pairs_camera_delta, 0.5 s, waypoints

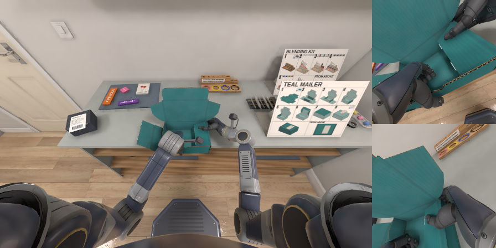R 85 7 685, -93 10 36, 24 -58 78, 37, tips 18 24 124, 21 73 125, 4 77 125, -12 91 121, -27 89 109. L -27 119 651, 6 67 74, 5 74 -68, 59, tips 15 -8 124, 21 -84 125, 4 -79 125, -12 -77 122, -27 -79 109. Base. Head 0 52. Camera 607, 0 -61 -79

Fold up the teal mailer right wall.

R: position x=-1 y=+1 z=-1 rotation rx=-0.1 ry=+0.0 rz=+0.0 grip=+4 thumb thumb_x=-3 thumb_y=-5 thumb_z=+1 index index_x=+0 index_y=+1 index_z=+0 middle middle_x=+0 middle_y=-2 middle_z=+0 ring ring_x=-1 ring_y=-1 ring_z=+0 little little_x=-1 little_y=+0 little_z=+0 | L: position x=+0 y=-14 z=-27 rotation rx=-0.4 ry=+0.0 rz=-0.1 grip=-1 thumb thumb_x=+0 thumb_y=-2 thumb_z=+0 index index_x=+0 index_y=+1 index_z=+0 middle middle_x=+0 middle_y=-1 middle_z=+1 ring ring_x=+0 ring_y=+0 ring_z=+0 little little_x=+0 little_y=+0 little_z=+0 | base forward=+0 left=+0 turn_left=+0.0 | head pan=-0.1 tilt=-0.1
